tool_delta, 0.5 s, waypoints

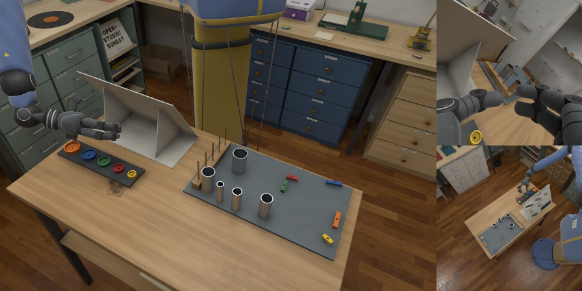R -296 646 725, 96 27 6, 21 -56 -80, 17, tips 0 -20 159, 15 19 160, -15 19 160. Base. Camera 853, 2 70 72, 100 -3 0

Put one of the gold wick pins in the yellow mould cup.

R461534673477520558501t500500500i500501500m500500500 B500500500
